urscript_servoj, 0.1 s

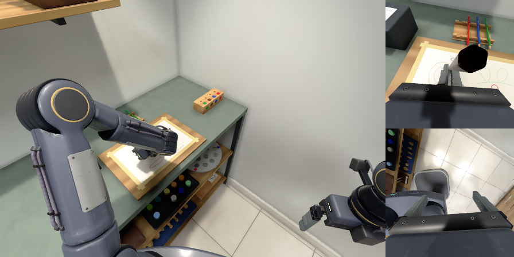R joints -16 -21 -8 126 -23 80 13, 241 -271 165, 0 0 -100, 0 -100 0, 110. L joints 2 34 9 116 -93 70 139, 471 334 40, 30 71 -64, 92 -39 0, 6. Torso joints 451. Base. Camera 51 16 627, 69 14 -71, 20 -98 0
servoj([-0.2757, -0.3735, -0.1441, 2.1917, -0.4059, 1.3892, 0.2311]) # right
rq_move(0) # right
servoj([0.0418, 0.5945, 0.1633, 2.0262, -1.6262, 1.2190, 2.4303]) # left
rq_move(241) # left
set_torso([0.451])
set_base([0.000, 0.000, 0.0000])

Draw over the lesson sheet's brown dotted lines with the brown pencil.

servoj([0.0543, 0.5836, 0.1571, 2.0438, -1.6341, 1.2049, 2.4341]) # left
rq_move(255) # left
set_base([0.000, 0.000, 0.0004])
